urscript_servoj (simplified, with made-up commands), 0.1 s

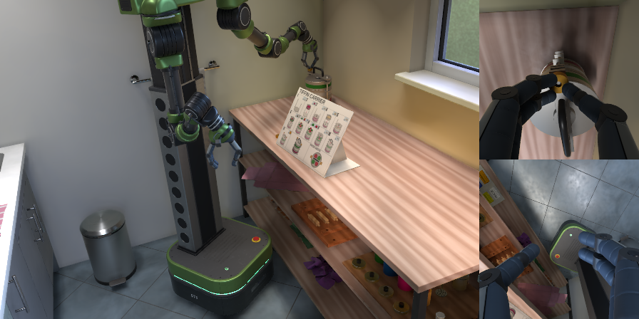R joints 31 -3 135 37 -108 135, 395 -338 1011, -1 0 -100, -83 -56 1, 48, tips 0 -33 146, 12 32 146, -12 32 147. L joints 94 49 51 28 -72 132, 86 920 990, -1 -1 -100, 67 74 -1, 6, tips 0 12 146, 12 -11 146, -12 -10 146. Torso joints 669. Base. Camera 1337 -1455 1762, -55 70 -45, 81 58 -9
right: servoj([0.5425, -0.0477, 2.3482, 0.6519, -1.8888, 2.3501])
right: rq_move(158)
right: set_thumb([0.000, -0.033, 0.146])
right: set_index([0.012, 0.032, 0.146])
right: set_middle([-0.012, 0.032, 0.147])
left: servoj([1.6341, 0.8493, 0.8921, 0.4972, -1.2596, 2.3114])
left: rq_move(244)
left: set_thumb([0.000, 0.012, 0.146])
left: set_index([0.012, -0.011, 0.146])
left: set_middle([-0.012, -0.010, 0.146])
set_torso([0.669])
set_base([0.000, 0.000, 0.0000])

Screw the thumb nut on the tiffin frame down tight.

right: servoj([0.5377, -0.0475, 2.3521, 0.6489, -1.8898, 2.3544])
right: rq_move(157)
right: set_thumb([0.000, -0.034, 0.146])
right: set_index([0.012, 0.032, 0.147])
left: servoj([1.6603, 1.0148, 0.5543, 0.6808, -1.4200, 1.7637])
left: rq_move(237)
left: set_thumb([0.000, 0.013, 0.145])
left: set_index([0.012, -0.012, 0.149])
left: set_middle([-0.012, -0.015, 0.149])
set_base([0.000, 0.000, 0.0003])
